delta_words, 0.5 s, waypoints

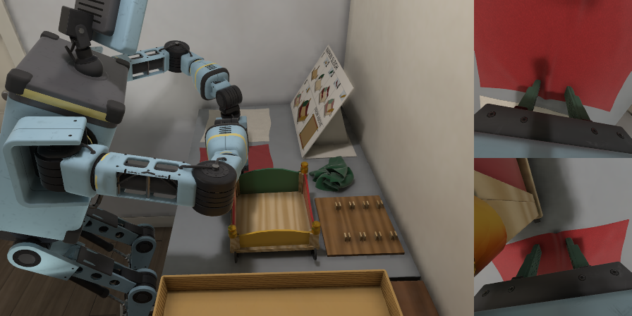R -68 753 910, 0 100 0, -100 0 1, 48. L -67 753 1130, 0 100 0, -100 0 1, 47. Base. Camera 1527, -4 58 81, 100 7 0

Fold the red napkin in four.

R down 3 tipaway 0 close 12 L left 1 down 3 away 1 tipleft 1 close 11 B500500500
